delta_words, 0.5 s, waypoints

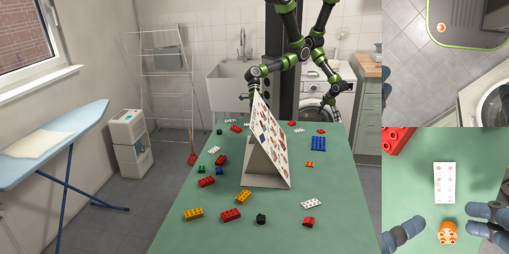R 282 695 1450, -2 100 -7, 7 7 99, 42, tips 0 -30 129, 12 29 131, -12 29 131. L 850 905 1793, 1 100 -4, -44 4 90, 126, tips 0 75 145, 12 -74 147, -12 -74 147. Base. Camera 1627, -5 44 89, 99 11 0

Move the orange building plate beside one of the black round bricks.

R right 71 up 103 near 42 tipaway 1 ccw 45 tipleft 3 open 1t500500500i500500500m500500500 L right 0 tipaway 0i500500500m500500500 B500500500
